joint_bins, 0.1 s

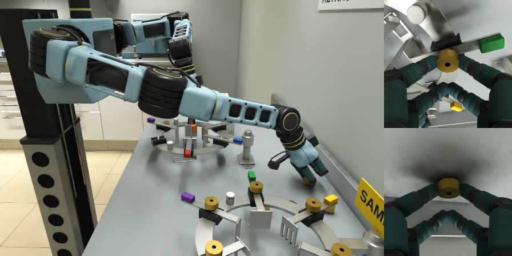R joints 75 21 -93 41 -100 40 103, 733 -205 30, 55 12 -83, -21 98 0, 18, tips 19 -16 130, 19 18 131, -19 5 127, -19 -5 127. L joints 102 31 -104 123 -100 73 164, 397 35 136, 23 -9 -97, 34 94 -1, 18, tips 18 17 130, 19 -18 130, -19 -5 126, -19 5 126. Torso joints 702. Base. Camera 408 -861 452, -3 92 -39, 100 3 0

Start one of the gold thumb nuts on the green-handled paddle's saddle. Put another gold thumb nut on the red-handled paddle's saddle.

128 127 129 126 129 128 126 8 128 128 128 128 128 128 128 128 128 128 128 128 128 128 128 128 128 128 128 8 128 128 128 127 128 128 128 128 128 128 128 128 128 128 128 128
